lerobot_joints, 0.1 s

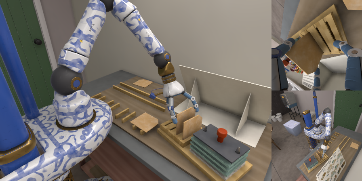R joints -10 35 -42 121 -13 23 -28, 395 -284 902, -7 -48 -88, 96 22 -19, 116, tips 0 -71 146, 50 29 147, -59 35 146. Torso joints 538. Base. Camera -169 -596 1360, 61 64 -47, 71 -71 -4
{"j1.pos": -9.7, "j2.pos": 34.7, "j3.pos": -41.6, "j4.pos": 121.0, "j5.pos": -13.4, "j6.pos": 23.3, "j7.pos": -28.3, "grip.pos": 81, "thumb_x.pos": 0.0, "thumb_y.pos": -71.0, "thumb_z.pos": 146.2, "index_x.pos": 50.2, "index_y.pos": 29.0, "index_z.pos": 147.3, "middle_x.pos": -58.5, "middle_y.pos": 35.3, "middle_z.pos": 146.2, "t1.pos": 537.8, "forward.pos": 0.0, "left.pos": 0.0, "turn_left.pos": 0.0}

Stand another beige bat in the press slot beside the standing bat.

{"j1.pos": -5.7, "j2.pos": 35.3, "j3.pos": -38.1, "j4.pos": 118.3, "j5.pos": -12.0, "j6.pos": 26.4, "j7.pos": -31.3, "grip.pos": 68, "thumb_x.pos": 0.0, "thumb_y.pos": -61.4, "thumb_z.pos": 148.1, "index_x.pos": 44.7, "index_y.pos": 26.1, "index_z.pos": 147.4, "middle_x.pos": -48.7, "middle_y.pos": 25.3, "middle_z.pos": 148.2, "t1.pos": 537.8, "forward.pos": 0.1, "left.pos": -0.1, "turn_left.pos": 0.0}
